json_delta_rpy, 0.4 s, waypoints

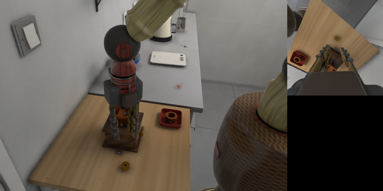R 546 130 144, -1 -1 -100, 83 56 -1, 39. Camera 465 588 608, 5 -81 -58, -99 -9 4

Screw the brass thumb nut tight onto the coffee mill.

{"arm": {"position": {"x": -5.1, "y": 25.0, "z": -80.9}, "rotation": {"roll": 0.5, "pitch": 0.0, "yaw": 18.1}}}
